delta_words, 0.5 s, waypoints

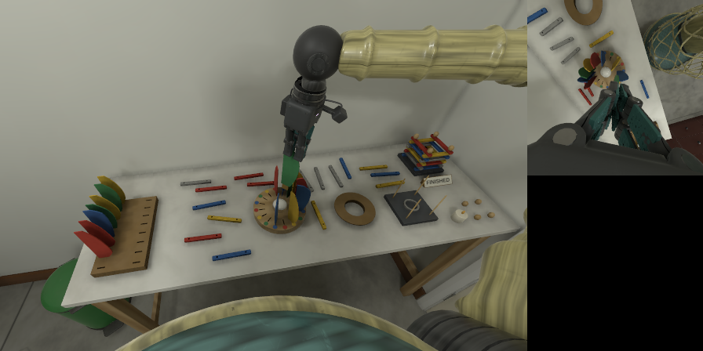R 77 390 452, -8 100 4, -53 0 -85, 2. Base. Camera 729, 0 73 69, 100 0 0

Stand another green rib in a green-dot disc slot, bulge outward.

R right 43 down 29 away 12 cw 3 tipright 1 close 2 B500500500
